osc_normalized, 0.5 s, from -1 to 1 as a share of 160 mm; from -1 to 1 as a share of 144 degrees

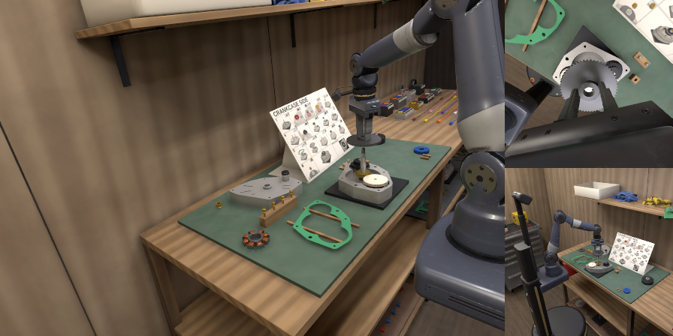R 444 -189 210, 0 0 -100, 81 -59 0, 37. Base. Camera -8 766 581, 66 -64 -40, -73 -67 -13

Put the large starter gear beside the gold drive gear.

[0.002, 0.012, -0.062, 0.000, 0.000, 0.000, 0.43, 0.000, 0.000, 0.000]
